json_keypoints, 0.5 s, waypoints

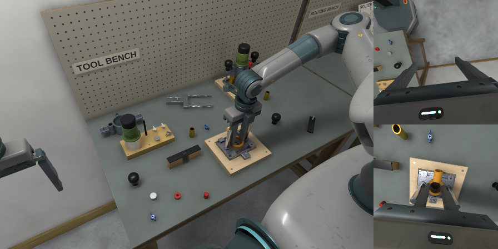R 480 -161 57, 0 -1 -100, 1 -100 1, 38. L 472 504 220, 0 0 -100, 0 100 0, 128. Base. Camera 38 309 761, 61 -34 -71, -49 -87 0
{"right": {"points": [480.3, -160.1, 177.0, 480.3, -132.0, 56.8, 480.6, -189.5, 57.1]}, "left": {"points": [471.8, 504.4, 339.7, 471.6, 578.1, 219.6, 471.6, 430.1, 219.9]}, "base": [0.0, 0.0, 0.000]}

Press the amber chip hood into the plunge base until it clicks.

{"right": {"points": [479.6, -160.6, 161.4, 479.3, -132.6, 41.2, 479.6, -190.1, 41.6]}, "left": {"points": [471.5, 504.3, 339.9, 471.4, 578.2, 219.8, 471.4, 430.2, 220.0]}, "base": [0.0, -0.1, 0.000]}
